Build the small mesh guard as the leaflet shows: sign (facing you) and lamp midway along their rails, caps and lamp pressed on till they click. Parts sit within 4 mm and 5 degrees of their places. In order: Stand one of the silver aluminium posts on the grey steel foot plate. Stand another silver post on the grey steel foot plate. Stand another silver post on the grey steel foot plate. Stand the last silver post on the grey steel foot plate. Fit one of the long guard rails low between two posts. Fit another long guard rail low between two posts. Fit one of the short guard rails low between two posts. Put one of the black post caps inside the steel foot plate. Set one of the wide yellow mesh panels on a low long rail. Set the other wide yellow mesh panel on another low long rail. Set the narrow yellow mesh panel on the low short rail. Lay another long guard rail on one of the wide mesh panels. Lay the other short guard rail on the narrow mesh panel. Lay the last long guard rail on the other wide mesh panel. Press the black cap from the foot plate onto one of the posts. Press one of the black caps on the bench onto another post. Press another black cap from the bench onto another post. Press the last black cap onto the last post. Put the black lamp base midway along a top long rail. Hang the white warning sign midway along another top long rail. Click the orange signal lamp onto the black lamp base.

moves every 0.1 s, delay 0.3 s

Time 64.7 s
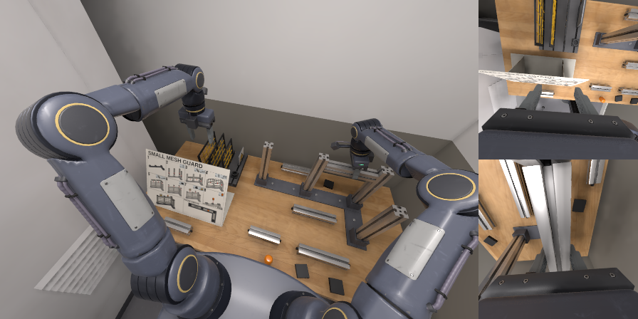C548 R627653362527596491530500595040e607576291 L466612375500600500595500470065e438541302

R499542499
R499542499
R500541498
R500535499
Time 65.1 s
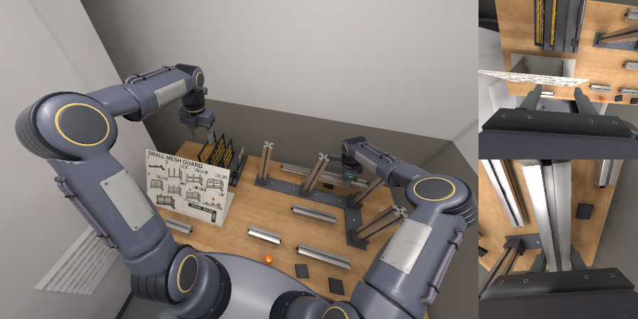C548 R627672362527596492530500595040e610584294 L466612374500600500595500470065e438541302

R499530499
R499520499
R500512498
R500505498
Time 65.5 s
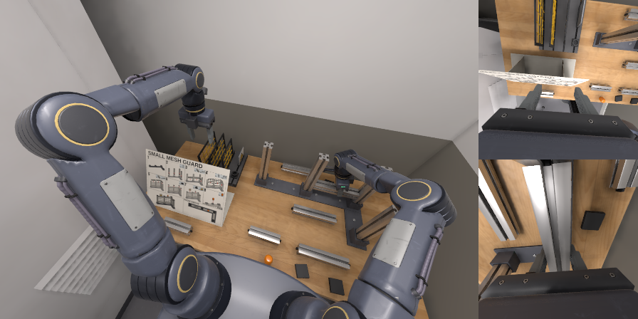C548 R627690362527596492530500595040e610594298 L466612374500600500595500470065e438541302

hold
hold
hold
R500502498500500500520
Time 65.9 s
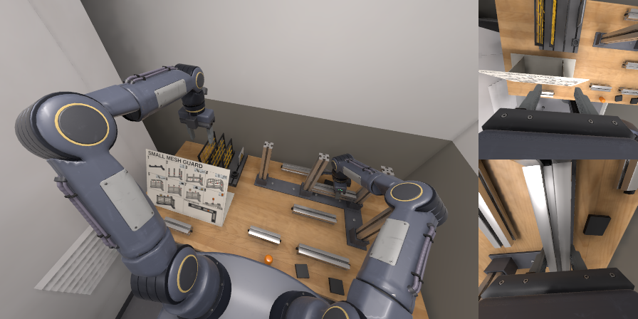C548 R627695362527596492531500595040e610598299 L466612374500600500595500470065e438541302

hold
hold
hold
hold
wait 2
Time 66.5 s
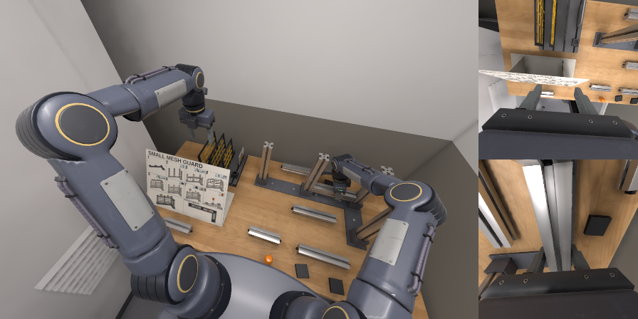C548 R627695362527596491531500595054e610598299 L466612375500600500595500470065e438541302

hold
R500483500
R500465500e502483494
R499454499
R499451498
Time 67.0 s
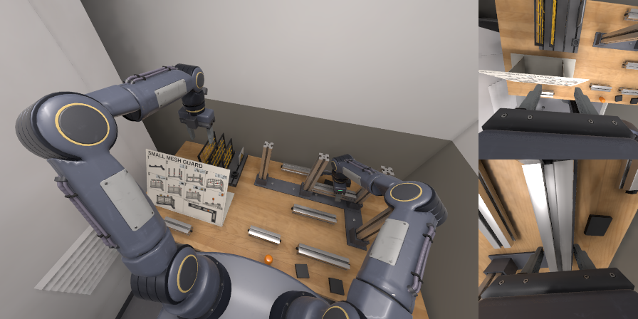C548 R627695362527596492531500595060e610598299 L466612375500600500595500470065e438541302

R499448499
R499448499
R499448499
R500449499499500500510
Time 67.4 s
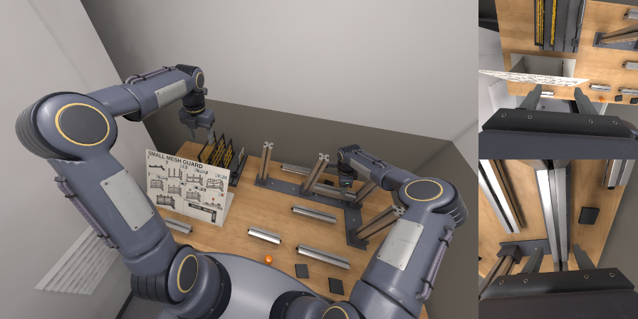C548 R627678362527596492531499595060e610588295 L466612374500600500595500470065e438541302

R499448499e495484493
R496456496
R488486487
R479518480
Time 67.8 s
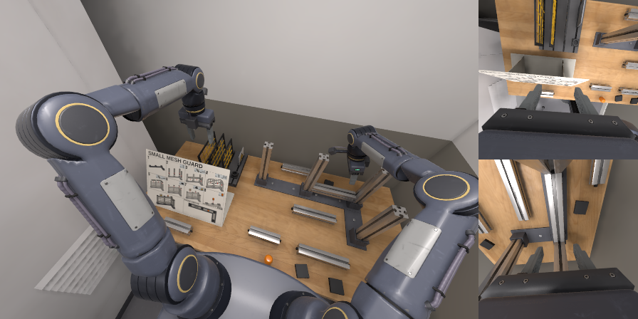C548 R627655362527596491530500595060e608577291 L466612375500600500595500470065e438541302

R476535476
R476537476
R474539476
R475538477
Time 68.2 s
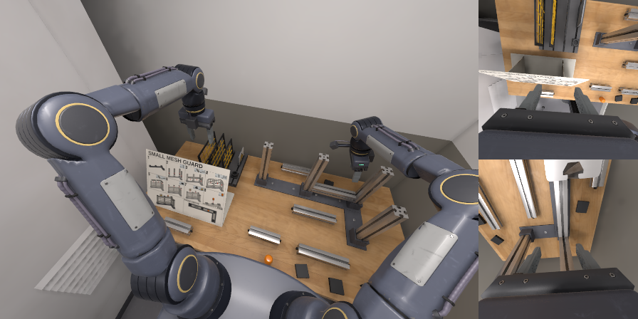C548 R621648357527596491530500595070e607571287 L466612375500600500595500470065e438541302

R475539477500501501500e503508503
R476539477e503510505
R478541478e501512509
R481539482e499514512
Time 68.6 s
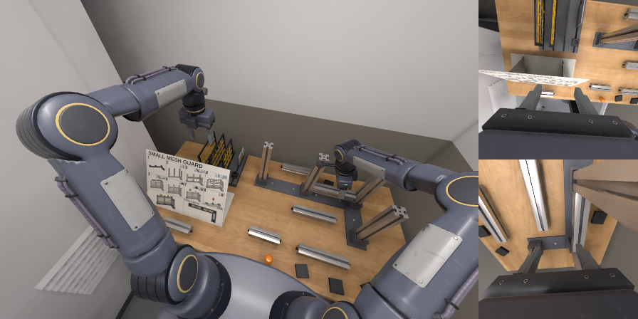C548 R611665347527596491530500595070e608570286 L466612375500600500595500470065e438541302

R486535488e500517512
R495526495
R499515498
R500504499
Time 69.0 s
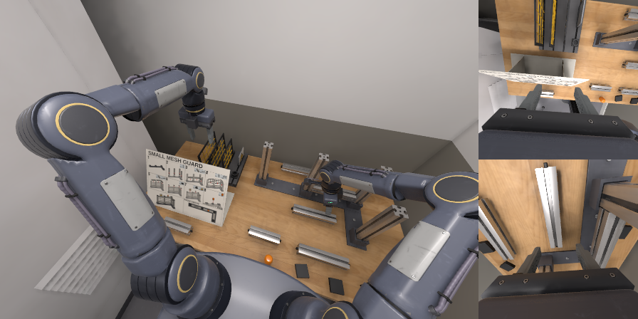C548 R601683339526596491531500595070e609575289 L466612375500600500595500470065e438541302

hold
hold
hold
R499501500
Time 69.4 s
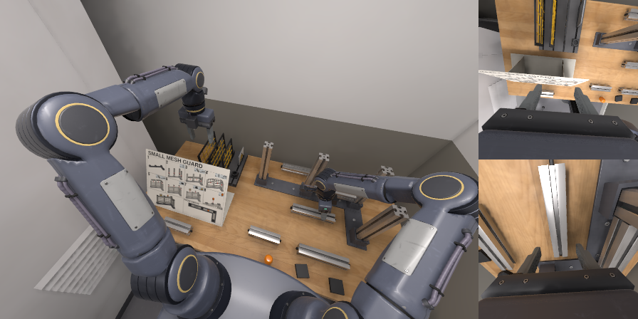C548 R600690337526596491531501595070e609579292 L466612375500600500595500470065e438541302

R496510505
R493521509
R494528507
R498529502501500500500
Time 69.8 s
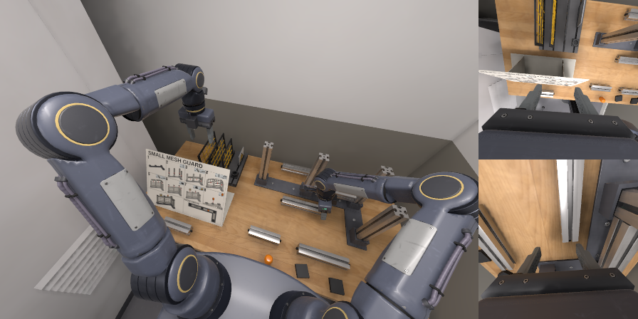C548 R600690338526596491531501595070e609580292 L466612375500600500595500470065e438541302

R500525499
R500531496499500501460
R499532494496500502460
R501501499498500501500
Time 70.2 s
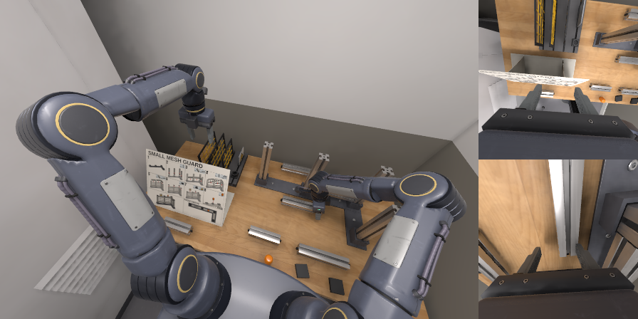C548 R598699342527596492531499595069e607586298 L466612375500600500595500470065e438541302

R499498494496500501497
hold
R499500496
hold
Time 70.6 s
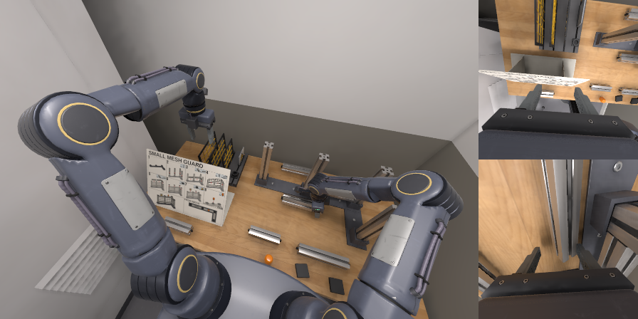C548 R599700344529596499532491594067e606585298 L466613375500600500595500470065e438541303

R500494498
R500484499
R494478502499499501500
R484478508497499502500
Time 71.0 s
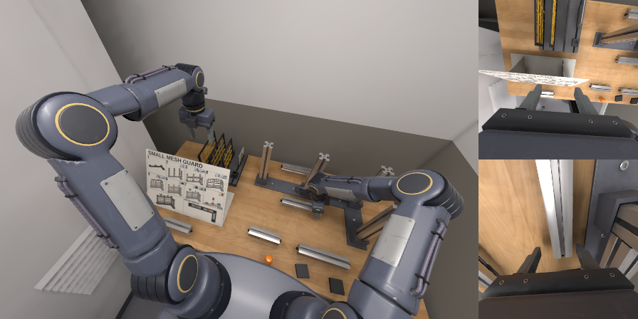C548 R598700343529596496532494595070e605586298 L466612375500600500595500470065e438541302

R477484512496500502500
R475490512496500502500e490507512
R480495509496500502500
R490498504
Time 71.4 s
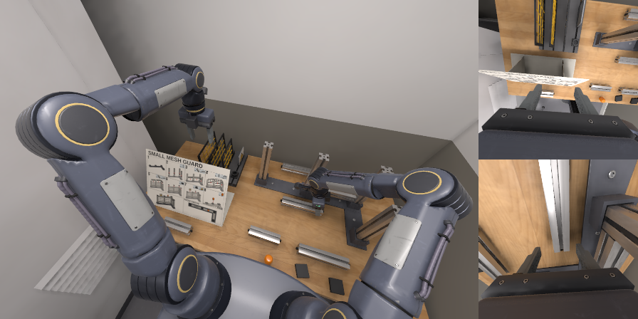C548 R595692345528596494531496595070e604582297 L466612375500600500595500470065e438541302

hold
hold
hold
hold
